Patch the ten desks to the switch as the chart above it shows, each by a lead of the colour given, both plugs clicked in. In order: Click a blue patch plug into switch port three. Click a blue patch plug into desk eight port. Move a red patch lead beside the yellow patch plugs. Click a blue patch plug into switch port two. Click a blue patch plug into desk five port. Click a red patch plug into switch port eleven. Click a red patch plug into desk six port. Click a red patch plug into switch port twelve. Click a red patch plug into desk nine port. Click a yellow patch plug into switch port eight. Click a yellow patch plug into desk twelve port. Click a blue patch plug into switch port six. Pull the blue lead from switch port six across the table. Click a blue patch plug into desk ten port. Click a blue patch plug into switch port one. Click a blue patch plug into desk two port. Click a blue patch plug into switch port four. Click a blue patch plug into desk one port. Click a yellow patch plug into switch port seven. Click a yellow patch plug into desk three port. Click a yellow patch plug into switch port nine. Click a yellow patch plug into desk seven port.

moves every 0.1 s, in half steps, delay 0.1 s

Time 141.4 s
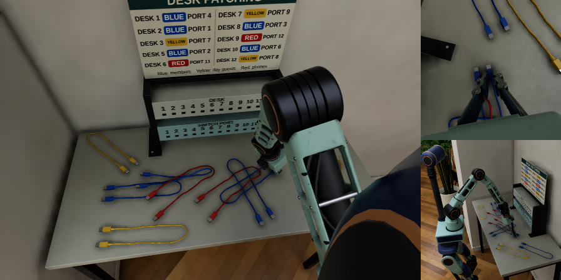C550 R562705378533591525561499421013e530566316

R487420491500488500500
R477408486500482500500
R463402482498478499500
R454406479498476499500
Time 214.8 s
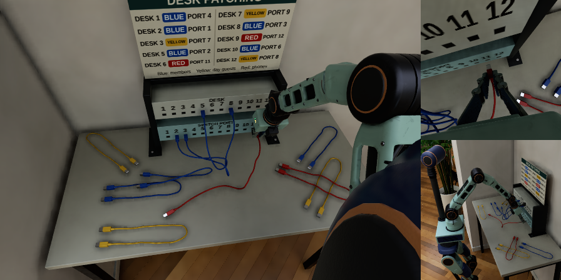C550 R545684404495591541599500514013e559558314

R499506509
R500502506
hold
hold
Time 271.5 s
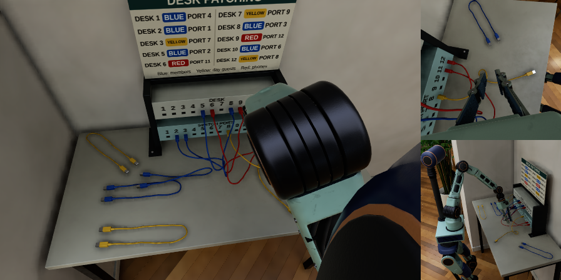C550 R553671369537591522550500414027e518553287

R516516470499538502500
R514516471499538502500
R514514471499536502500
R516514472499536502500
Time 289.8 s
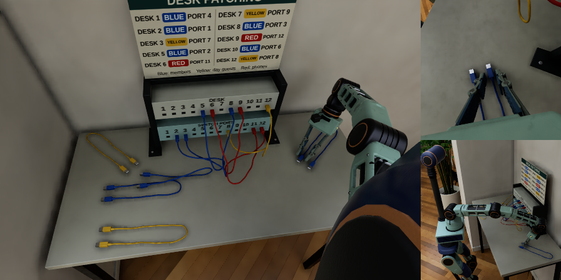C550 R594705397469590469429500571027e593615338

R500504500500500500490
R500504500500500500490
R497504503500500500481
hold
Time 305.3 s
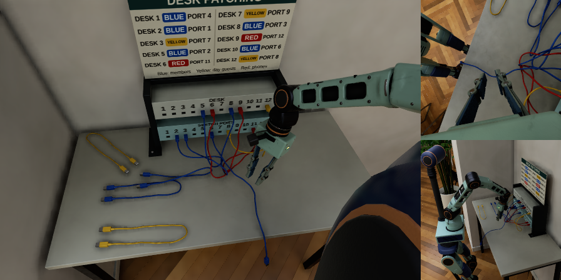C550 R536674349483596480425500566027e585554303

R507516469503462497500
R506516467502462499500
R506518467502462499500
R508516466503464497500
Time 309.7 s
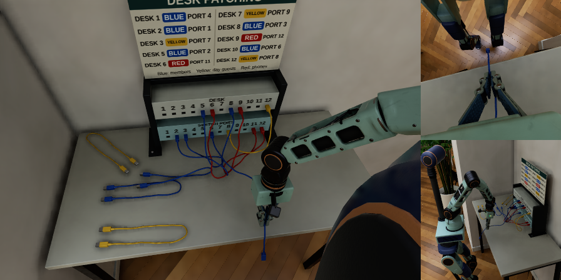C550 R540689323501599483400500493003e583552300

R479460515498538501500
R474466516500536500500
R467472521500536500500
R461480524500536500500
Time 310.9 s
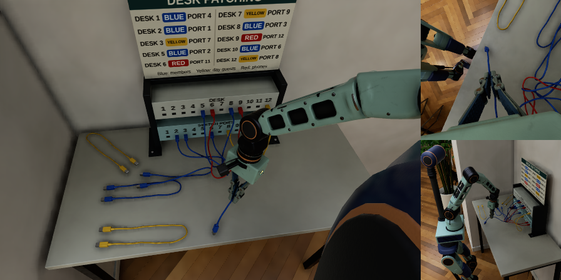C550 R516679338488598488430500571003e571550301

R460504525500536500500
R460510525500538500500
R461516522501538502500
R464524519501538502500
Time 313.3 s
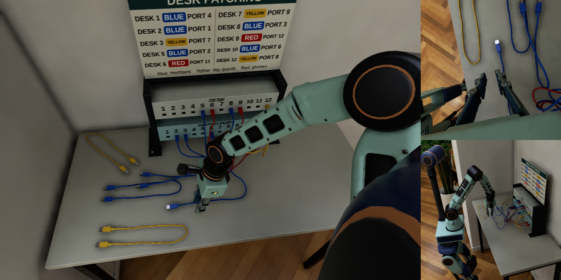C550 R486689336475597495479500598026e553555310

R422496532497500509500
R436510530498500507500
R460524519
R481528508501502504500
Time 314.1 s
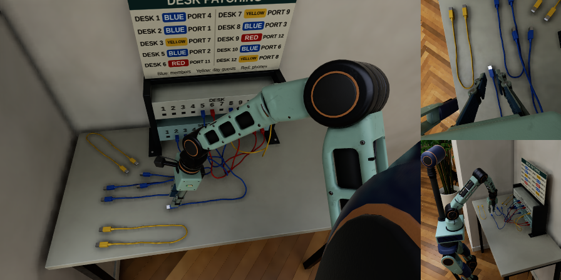C550 R471693342470595494480500598026e547563318

R500504500
R501522502
R501542504
R502548501
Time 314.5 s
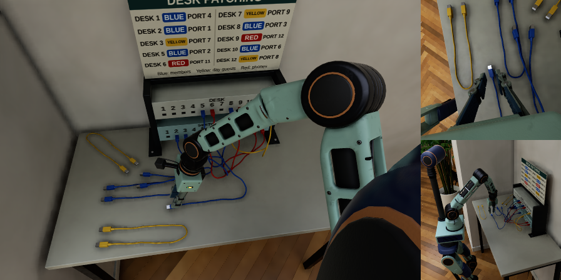C550 R471696342469595494480500598026e546564319

R502542501500502500500
R500532500
R500520500
R500510500
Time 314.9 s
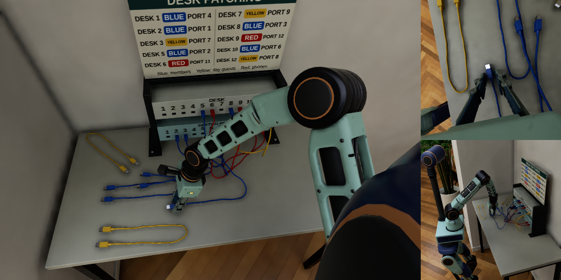C550 R471705342469595494481500598026e543570323

R500506500500500500490
R500506500500500500474
hold
hold
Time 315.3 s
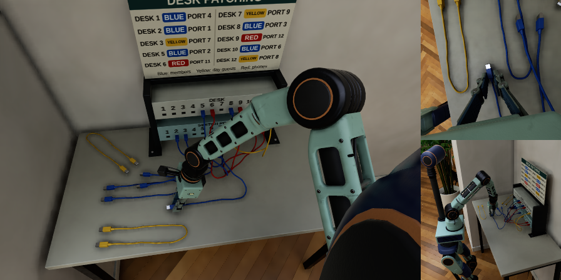C550 R471705342469595494481500598014e543570324

hold
hold
hold
hold
R502478501500504500500
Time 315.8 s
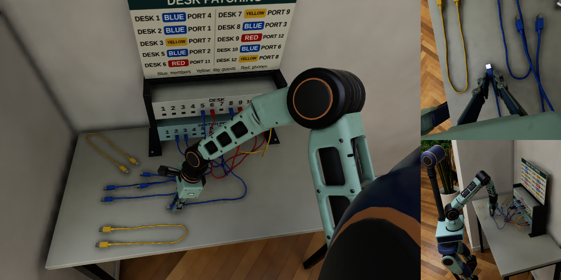C550 R471705342469595494481500598013e543570324

R507450502500508500500
R522426497500518500500
R541416496500530500500
R554414498498536501500
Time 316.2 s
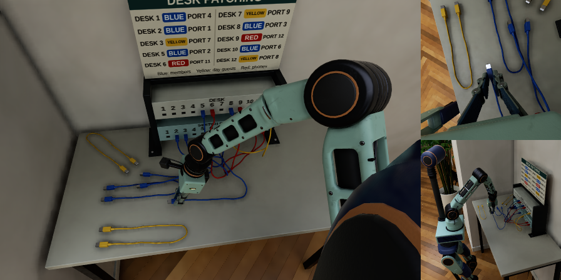C550 R475693342469595498491500600013e547563318

R562420504498536499500
R566428517498538499500
R565438528498538499500
R562450539498538501500
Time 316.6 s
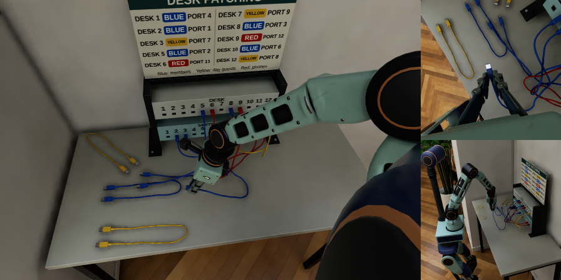C550 R489676344469595506520500598013e556548300

R560464546498538501500
R557472549498536501500
R556476552500536500500
R554476554500538500500
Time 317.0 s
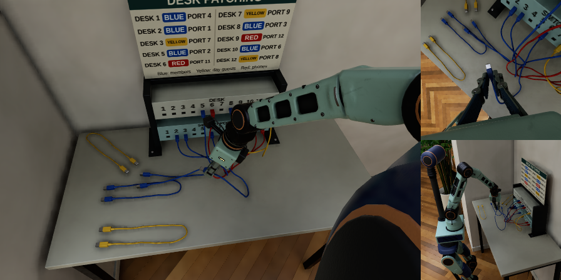C550 R503667356472595515550502586013e560543291

R552476555499538498500
R552476555499538498500
R551476558502538499500
R551476558502536499500
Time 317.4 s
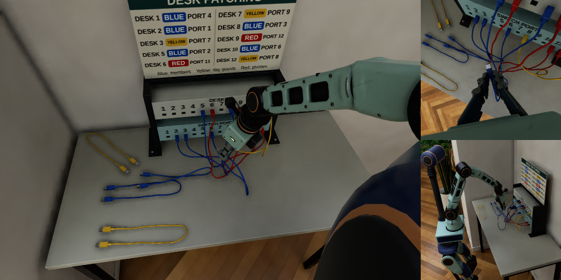C550 R515662369477595522573502568013e560543289

R552476559500538500500
R549478558500538500500
R549478558500536500500
R548476561500536500500
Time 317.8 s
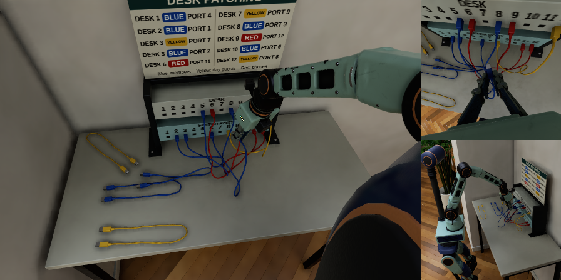C550 R524658380483595526588502548013e560543291

R549476564502538499500
R543480564502536499500
R536486562500532500500
R523496556502522499500
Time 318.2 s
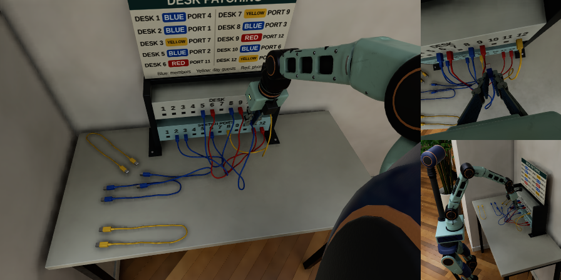C550 R535652396492595530598502519013e559547298

R510506545502512499500
R503510530
R499508517
R499504509
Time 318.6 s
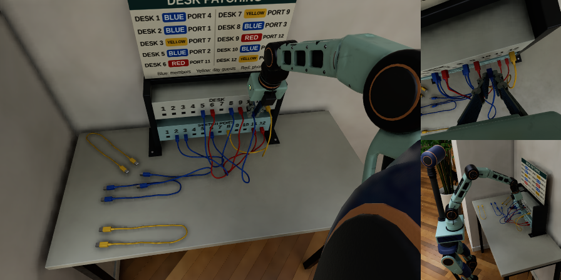C550 R536654403494595530599502514013e558550304

R500502506
hold
hold
hold
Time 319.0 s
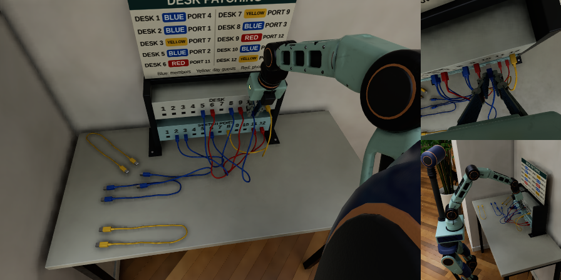C550 R536654404494595531599502514013e558551304

R499504502
R500506506
R500508508
R500508508
R498506507
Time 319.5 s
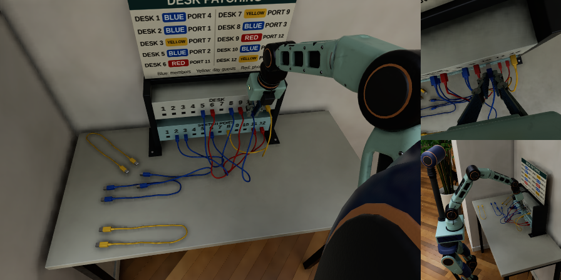C550 R536656405494595531599502514013e558552306

R498506507
R500504508
R501502510
R499500511
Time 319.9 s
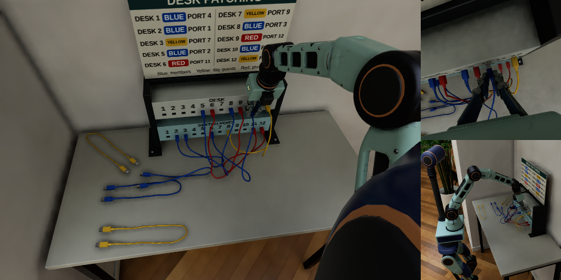C550 R536657407494595531599502514013e558553307

R498500515501502502500
R498500520
R498500521
R497500526
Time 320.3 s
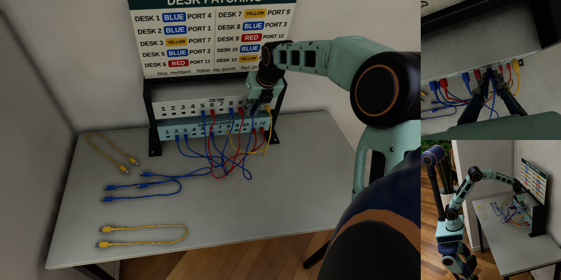C550 R536657409493595530599503513013e558555310

R497500530
R497500524
R498500521
R498502515506500500500
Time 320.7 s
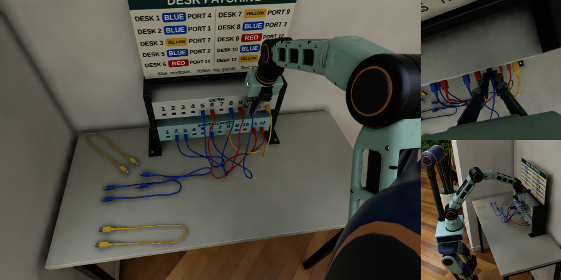C550 R536657410493596528599503514013e557556311

R500500506
R500500500
R501500498
R501500498
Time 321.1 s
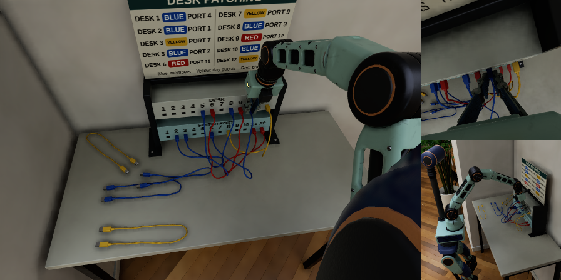C550 R536657410493595531599503514013e558555310

hold
hold
R501500496
R502500493
hold
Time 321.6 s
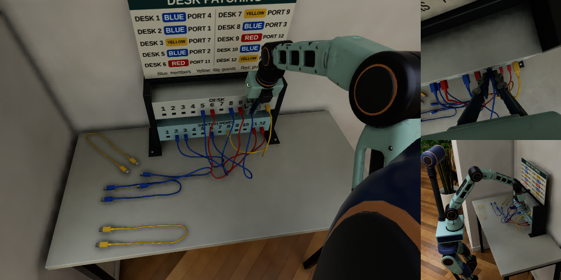C550 R536657410493595531599503514013e558554309

hold
R502498493498500499511
hold
hold
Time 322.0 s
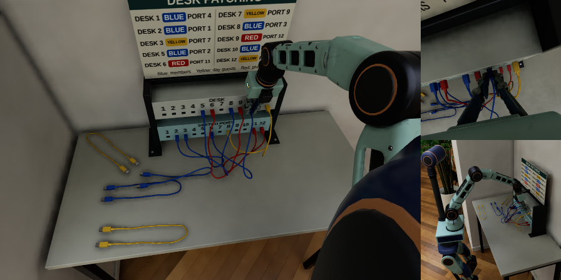C550 R536657409493595531599502514016e558554309

hold
R499492496
R501472489
R501460483502492499500
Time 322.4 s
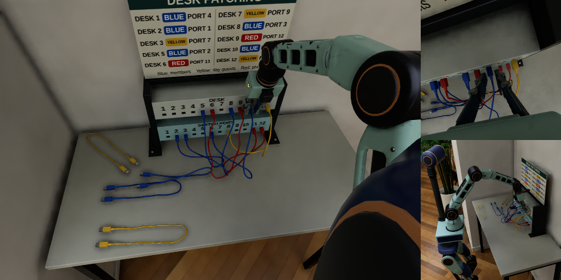C550 R536655408494595531599502514024e558553308

R500462479504480501500
R497472478504470501503
R495480478504466501503
R493486477504466501500
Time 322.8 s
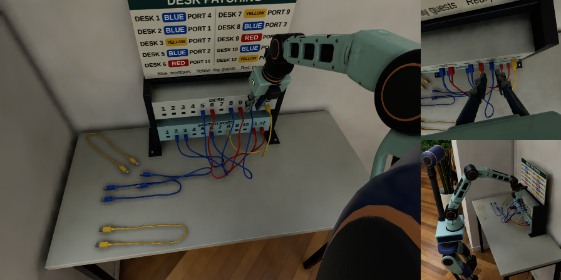C550 R535647403487594532594502533027e562548301

R492490475504466501500
R492494473504466501500
R489500472505466503500
R488504474503466503500
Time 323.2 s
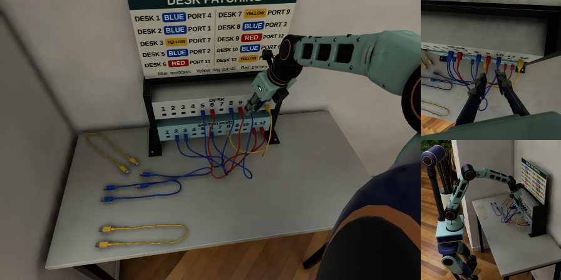C550 R534646398479593532584501554027e565547297

R488506474503468503500
R486508475503466503500
R488506474505466503500
R489508476503468503500
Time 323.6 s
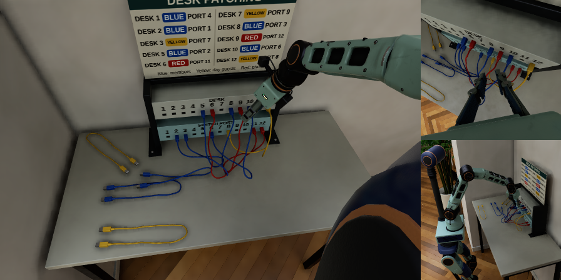C550 R531647392469591528568500574027e570546295

R489506476503468503500
R490504480503472503500
R490502480501478504500
R493502485501486502500
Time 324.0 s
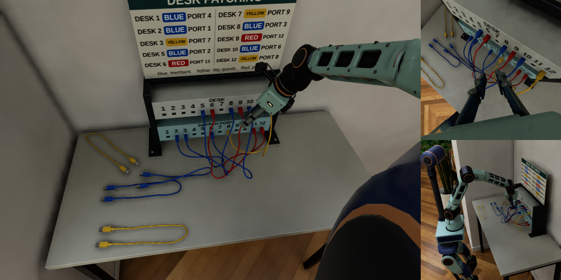C550 R528648387461589523549499587027e575547295

hold
R499500498
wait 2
B500501500
B500504500
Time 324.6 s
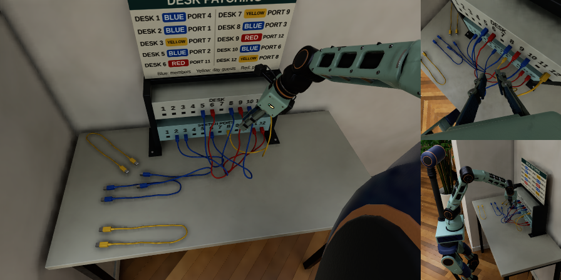C550 R528648386460589521546499589027e576547294

B499507500
B499511500
B499515500
B499519500
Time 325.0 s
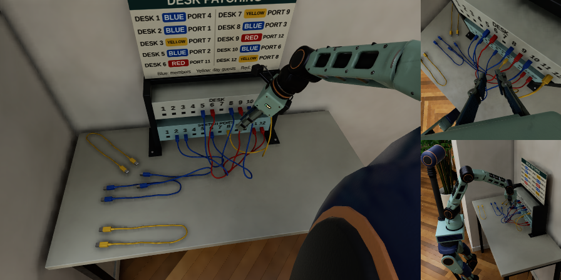C550 R525648385460589521546500589027e573547294

B498522500
B498525500
B498528500
B498531500
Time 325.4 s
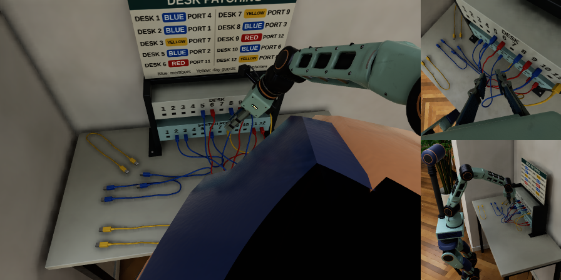C550 R516648385460589521546500589027e563547294

B498533500
B498534500
B497535500
B497537500
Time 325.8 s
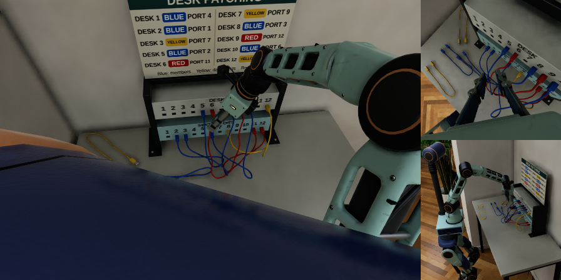C550 R499648384460589521546500589027e545547293

B497538500
B497538500
B497538499
B498537499
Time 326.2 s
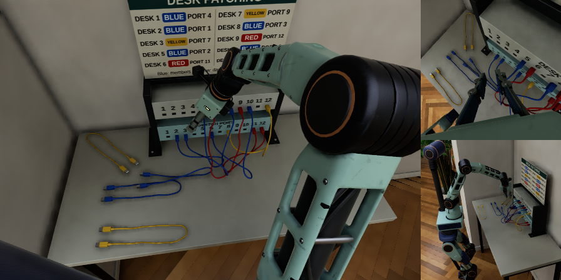C550 R484649383460589521546500589027e532547292

B498536500
B497535500
B497534500
B498532500
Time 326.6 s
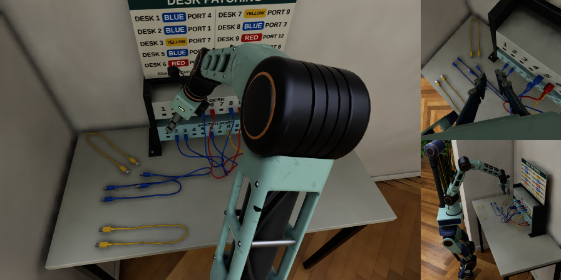C550 R469649382460589521546500589027e516547291

B498529500
B498526500
B498523500
B499520500
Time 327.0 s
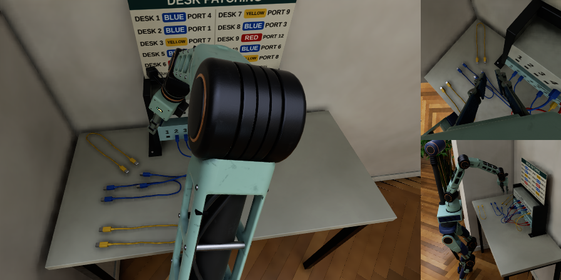C550 R455649382460589521546499589027e503547290

B499517500
B499513500
B499510500
B499506500
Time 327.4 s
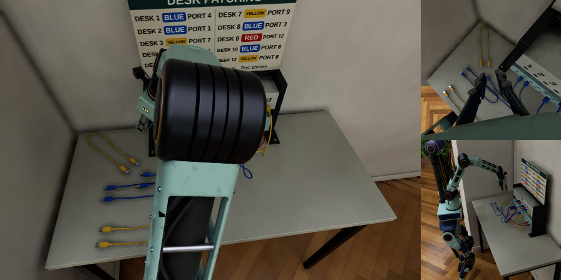C550 R447648381460589521546499589027e494547290

hold
hold
hold
hold
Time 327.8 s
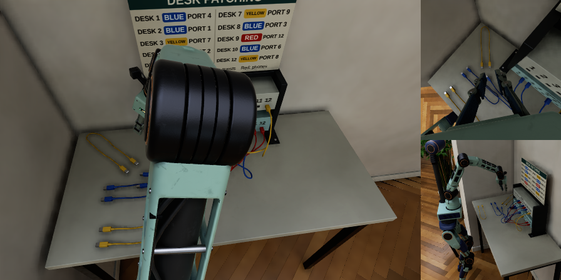C550 R446648381460589521546499589027e494547290

R499504498
R498530492500492500500
R496558487501484502500
R493584485501478504500
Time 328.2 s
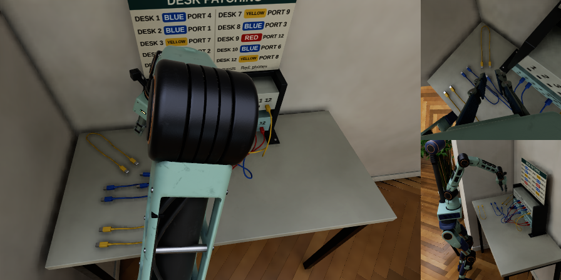C550 R446653380459589520542499591027e496549293

R490598482501476504500
R490602480501474504500
R490602482501472504500
R492594488501476504500
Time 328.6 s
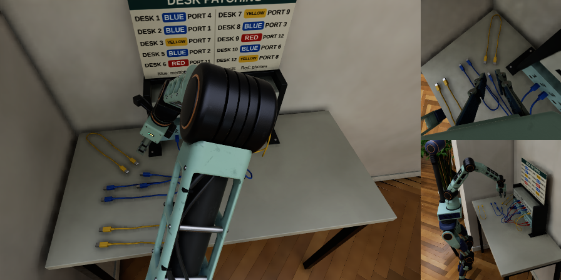C550 R444672376454588513527500596027e503557302

R495586489501480502500
R498566492501486502500
R499546496
R500522500
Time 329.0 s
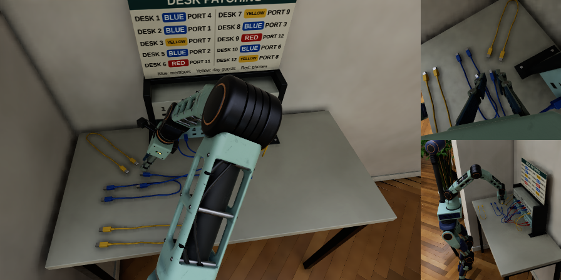C550 R443691374450586505511501599027e509571314

hold
hold
hold
R499522498499498498500
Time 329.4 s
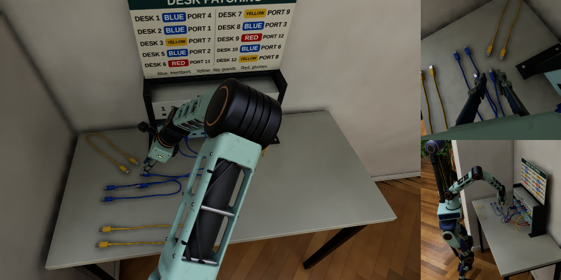C550 R443693374450586505511500599027e509572315

R498544499
R498550501500498500500
R501542502
R500530500
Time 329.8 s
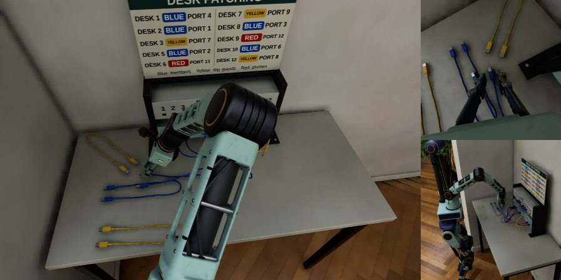C550 R442702373450587504509501600027e510578319

R500520500
R500510500
R501506498502500499497
R501506498500500500473
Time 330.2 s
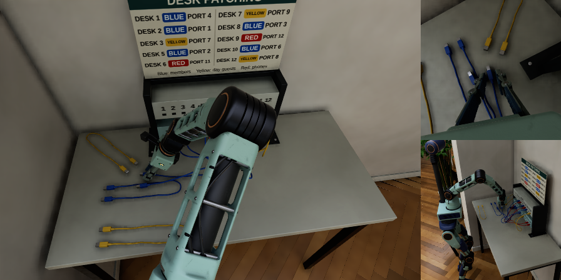C550 R442705374450587504509500600027e510580320

hold
R502506506
hold
hold
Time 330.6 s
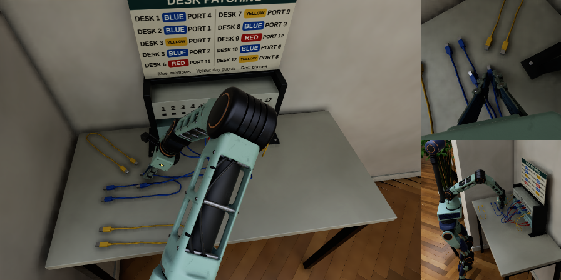C550 R442705373450586504509501600011e510580320

hold
hold
hold
R502482501504502499500
R502460501506504498500
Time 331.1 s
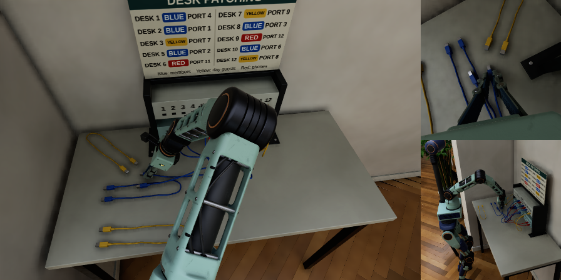C550 R443704373450587505510499600011e510579319

R503458497513512496500
R503472497522520495500
R503480497527524494500
R505482496527524492500
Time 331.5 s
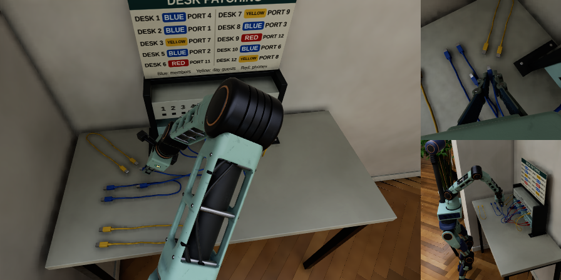C550 R443697373454586521520487597011e510571314

R503484497526524490500
R504486499526524490500
R506486498528524487500
R508486500525524486500e434476495
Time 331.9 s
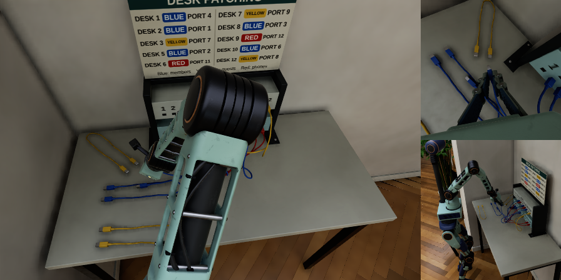C550 R445693372469581549537463585011e498560308

R507488502525526486500
R509490503524526484500
R507492502524524482500
R507494502524524482500
